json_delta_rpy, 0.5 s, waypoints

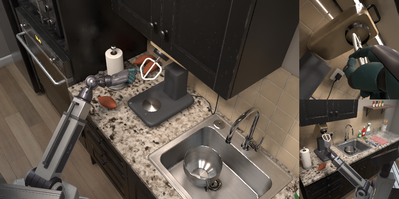R 568 -376 1147, 25 -74 -62, 19 -59 78, 0, tips 33 78 95, 29 109 116, 5 29 74, -8 26 69, -19 29 64. Camera -648 -612 2321, 68 9 -73, 14 -99 0

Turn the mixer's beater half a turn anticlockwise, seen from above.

{"arm": {"position": {"x": -37.5, "y": -17.3, "z": 31.5}, "rotation": {"roll": 0.0, "pitch": 0.1, "yaw": 11.3}, "thumb": {"thumb_x": 0.0, "thumb_y": -0.2, "thumb_z": 0.2}, "index": {"index_x": -0.9, "index_y": 1.3, "index_z": -0.2}, "middle": {"middle_x": 0.1, "middle_y": 0.3, "middle_z": 0.5}, "ring": {"ring_x": -0.7, "ring_y": -0.2, "ring_z": -0.6}, "little": {"little_x": 0.7, "little_y": 0.1, "little_z": -0.2}}}
